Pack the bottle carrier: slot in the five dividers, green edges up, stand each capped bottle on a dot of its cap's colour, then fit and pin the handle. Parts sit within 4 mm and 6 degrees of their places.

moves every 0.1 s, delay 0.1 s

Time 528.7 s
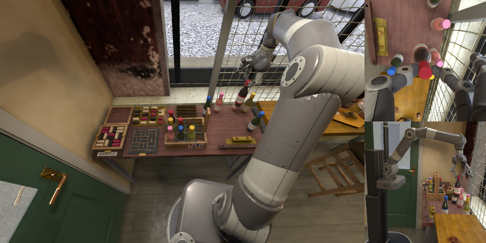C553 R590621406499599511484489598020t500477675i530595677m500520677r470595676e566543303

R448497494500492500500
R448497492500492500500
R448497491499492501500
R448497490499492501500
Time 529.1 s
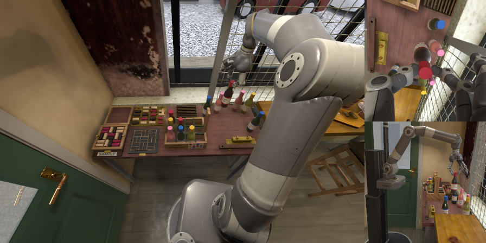C553 R566621403497599510472490595020t500477675i530595677m500520677r470595676e559539299

R449498489500492500500
R449497486500492500500
R450496483500492500500
R452497480500492501500
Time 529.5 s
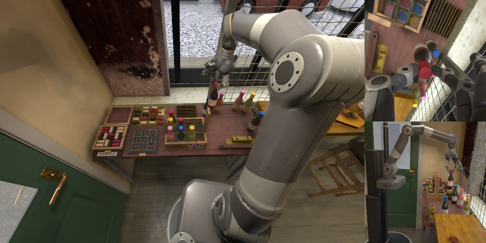C553 R543620397497599510461490591020t500477675i530595677m500520677r470595676e552536293

R453497476500492501500
R456498472500492500500
R459499468499492500500
R466501462499492500500
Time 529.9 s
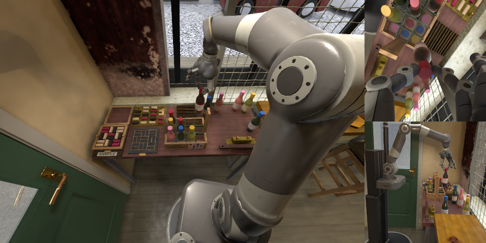C553 R523620385495599509450490586020t500477675i530595677m500520677r470595676e547532284

R473503459500492501500
R482507462500494501500
R490513470499495500500
R496521484
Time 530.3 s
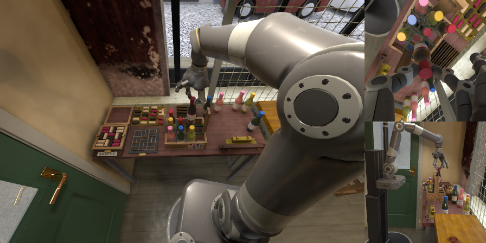C553 R514624369494599509441489580020t500477675i530595677m500520677r470595676e544528272

R499526495
R501522500
R501514500
R500505499
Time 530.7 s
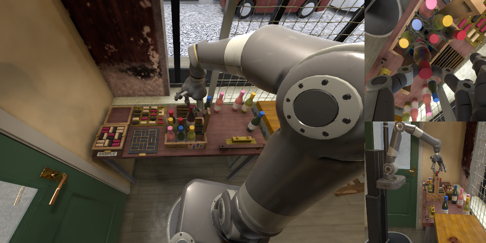C553 R514634368494600508441490580020t500477675i530595677m500520677r470595676e544529274

R500500499
hold
hold
R501503500
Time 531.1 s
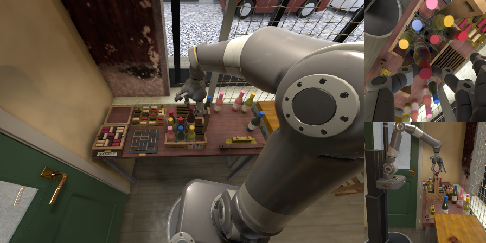C553 R514634368494600508441490580020t500477675i530595677m500520677r470595676e544529274

R501507500
R501512500
R500515500
R500518499
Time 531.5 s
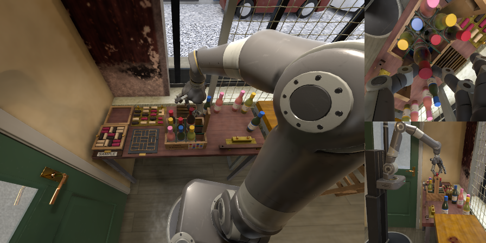C553 R514640368494600508441490580020t500477675i530595677m500520677r470595676e545530276

R500520500
R500524500
R501526499
R501523499
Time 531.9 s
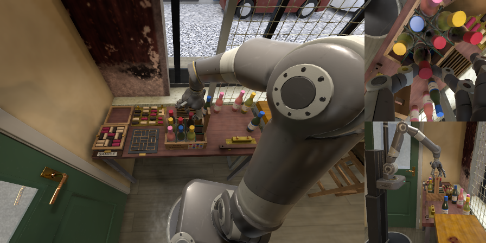C553 R514651368494600508441490580020t500477675i530595677m500520677r470595676e545531281

R500517499
R500511500
R500508500t500527488m500460479
Rt500509497m500485495
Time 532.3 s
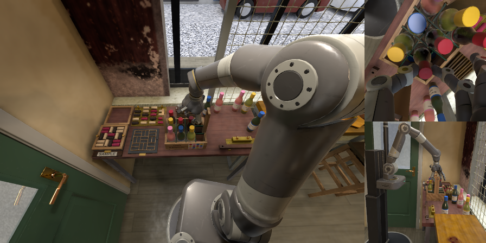C553 R514657368494600508441490580020t500477675i530595677m500520677r470595676e545532285

Rt500499500m500501500
Rt500498500m500502500
Rt500497500m500503500
Rt500496500m500503500
Rt500492500i500515492m500508500r500514493
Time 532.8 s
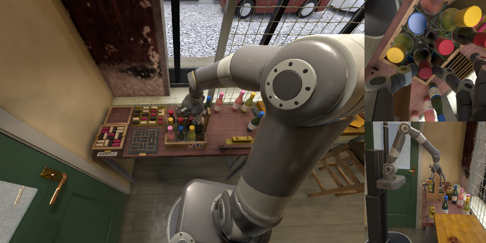C553 R514657368494599508441490580027t500473675i530595677m500524678r470595676e545532285

Rt500491500i500517491r500517491
Rt500494500i500516490r500520488
R500499500t500499500i500513491r500515489
R500495500i500511491r500512491
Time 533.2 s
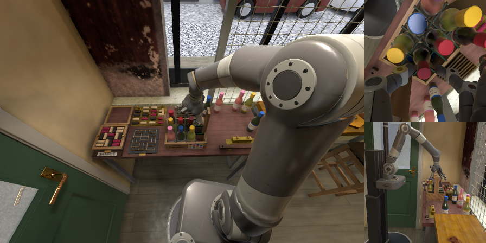C553 R514657368494599508441490580042t500465676i530612667m500531678r470614665e545532285

R500490500i500510492r500508494
R499480501
R497472506r500501499
R494472519500499500500i500503497
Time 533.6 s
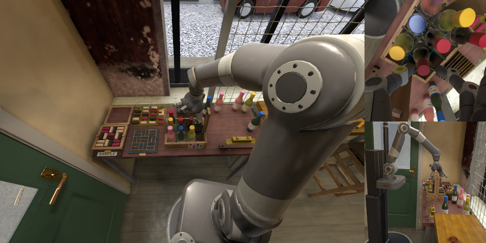C553 R514650368494599508441490580042t500466676i530622659m500531678r470623658e545531281

R493478533500498500500r500502498
R500487543500498500500i500502498
R511496545500498500500
R522502543i500504496
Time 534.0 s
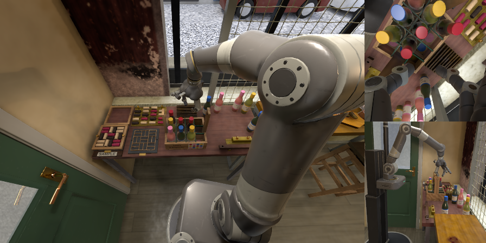C553 R513642383494600508439490578042t500466676i530622660m500531678r470623659e546535293

R529506540501498501500
R534508536501498500500
R536508532501498500500i500504496
R538509530501498500500
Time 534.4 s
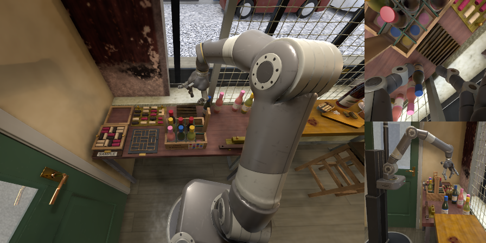C553 R526645400493599508436490577042t500466676i530622660m500531678r470623659e551543306

R539509528
R535508523500499500500
R528506518501498500500
R519504512501499500500
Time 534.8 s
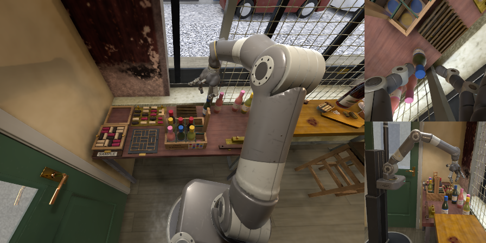C553 R542649412493599507434490575042t500466676i530622660m500531678r470623659e557549314

R511502507r500503497
R505500503
hold
hold
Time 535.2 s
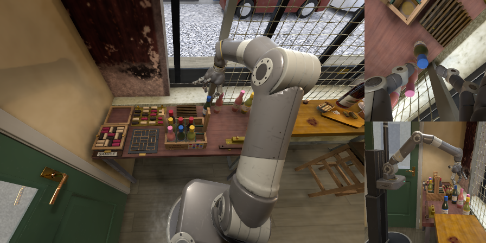C553 R547649415493599508434489574042t500466676i530622660m500531678r470623659e558550315

hold
hold
hold
R500504500
R500510500t500504500i500503497m500497500r500502498
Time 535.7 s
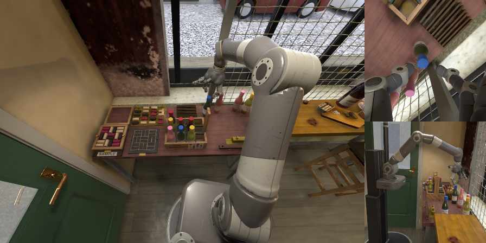C553 R547649415493599508434489574042t500466676i530622660m500531678r470622659e558551315

R500516500m500496500
R500520499t500504500
R501517499t500504500m500496500
R501511499t500504500m500496500
